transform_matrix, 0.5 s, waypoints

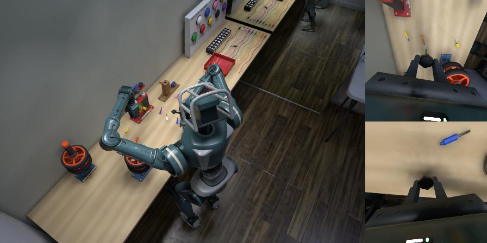R 309 -114 62, 0 1 -100, 57 -82 -1, 33. L 461 174 313, 2 1 -100, -100 -9 -2, 33. Base. Camera -439 556 1521, 44 -38 -81, -67 -74 -1
right matrix: 0.821 0.570 -0.001 0.309 0.570 -0.821 0.006 -0.114 0.003 -0.005 -1.000 0.062; gripper: 0.033
left matrix: 0.090 -0.996 0.021 0.461 -0.996 -0.090 0.007 0.174 -0.005 -0.021 -1.000 0.313; gripper: 0.033
base: 0.000 0.000 0.000

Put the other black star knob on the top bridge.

right matrix: 0.800 0.600 0.002 0.403 0.600 -0.800 0.011 -0.151 0.008 -0.008 -1.000 0.232; gripper: 0.001
left matrix: 0.090 -0.996 0.021 0.461 -0.996 -0.090 0.007 0.174 -0.005 -0.022 -1.000 0.313; gripper: 0.000
